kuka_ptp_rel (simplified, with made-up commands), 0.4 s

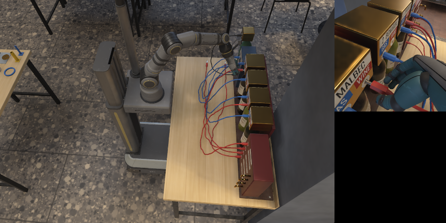R joints -7 24 22 93 129 -61 -25, 562 113 310, 54 22 -81, 1 -97 -25, 22, tips 12 22 104, 17 56 105, 4 56 105. Torso joints 576. Base. Camera 296 -903 1476, -9 52 -85, 100 8 -5

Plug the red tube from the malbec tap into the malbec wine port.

PTP_REL {A1 -6.49, A2 -2.90, A3 -3.83, A4 11.36, A5 -17.35, A6 3.41, A7 28.95}
GRIP(22.0)
